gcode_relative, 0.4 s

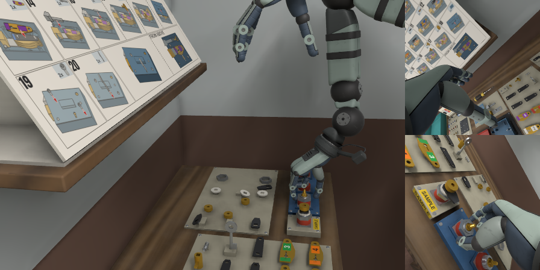R 391 -273 842, -1 -1 -100, 99 10 -1, 23, tips 13 14 104, 13 64 106, 6 36 62, -9 34 55. L 487 21 1233, 0 0 -100, -100 0 0, 81, tips 13 10 103, 18 -89 104, 3 -89 105, -11 -90 102. Base. Camera 537 585 1320, 10 -93 -34, -99 -9 -6

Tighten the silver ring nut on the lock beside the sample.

T1 G91 G1 X0.1 Y-0.4 Z0.1 A0.3 B-0.2 C37.3 S16.8
T1 M100 (thumb) -0.1 5.4 0.0
T1 M100 (index) -0.1 -2.3 -0.4
